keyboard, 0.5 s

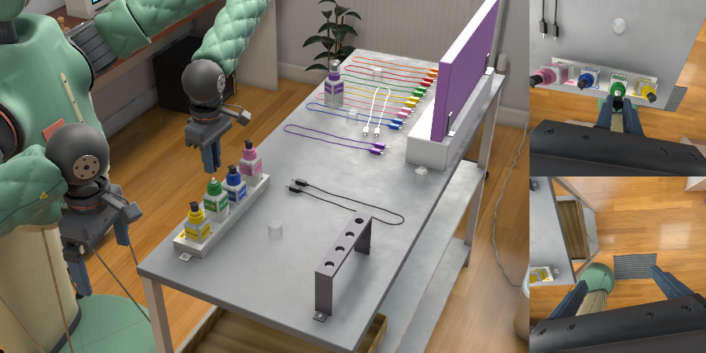R -289 711 783, 0 100 0, -32 0 -95, 110. L -153 822 1215, 0 100 0, -52 0 -86, 17. Base. Camera 998, -3 58 82, 100 4 0

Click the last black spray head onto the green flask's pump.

L> a1 f21 x9
